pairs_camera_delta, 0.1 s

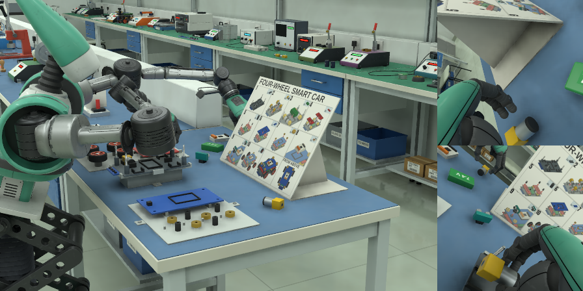R -158 -5 1833, 12 93 34, 88 -26 39, 18, tips 15 28 124, 24 61 126, 7 62 125, -10 43 56, -22 42 51. L 89 -38 2150, 24 90 37, -45 -24 86, 49, tips 15 -15 125, 24 -78 125, 7 -79 126, -10 -40 66, -21 -39 59. Base. Camera 583, -1 -96 -27

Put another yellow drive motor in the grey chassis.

R: position x=+1 y=+12 z=+1 rotation rx=+0.9 ry=+0.9 rz=+0.5 grip=-15 thumb thumb_x=+2 thumb_y=+15 thumb_z=-4 index index_x=-2 index_y=-8 index_z=-3 middle middle_x=+0 middle_y=-5 middle_z=-2 ring ring_x=+0 ring_y=+0 ring_z=+0 little little_x=+0 little_y=+0 little_z=+0 | L: position x=+0 y=+0 z=+0 grip=+1 thumb thumb_x=+0 thumb_y=+0 thumb_z=+0 index index_x=+0 index_y=+0 index_z=+0 middle middle_x=+0 middle_y=+0 middle_z=+0 ring ring_x=+0 ring_y=-1 ring_z=-1 little little_x=+0 little_y=+0 little_z=+0
